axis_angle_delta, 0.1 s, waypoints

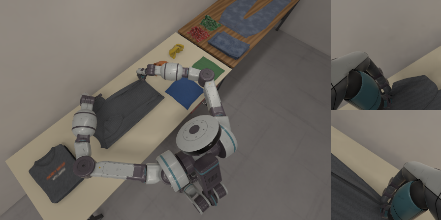R 957 -43 849, 3 1 -100, 97 25 3, 1, tips 23 50 151, 30 71 153, 6 72 153. L 907 457 925, 3 1 -100, -96 -26 -3, 0, tips 22 -50 151, 30 -70 154, 6 -68 153. Base. Camera 43 294 2178, 35 -24 -90, -53 -85 2

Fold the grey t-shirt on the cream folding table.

right position: -0.7 -0.1 0.5; rotation: -0.75 0.46 0.48 0.1; gripper: 0.0; thumb: 0.0 0.3 -0.1; index: 0.0 -0.3 -0.1; middle: 0.0 -0.1 0.0
left position: -2.7 -0.7 1.9; rotation: -0.38 0.01 -0.93 0.2; thumb: 0.0 -0.6 -0.2; index: 0.0 0.6 -0.2; middle: 0.0 0.1 0.0
base: 0.0 0.0 0.0
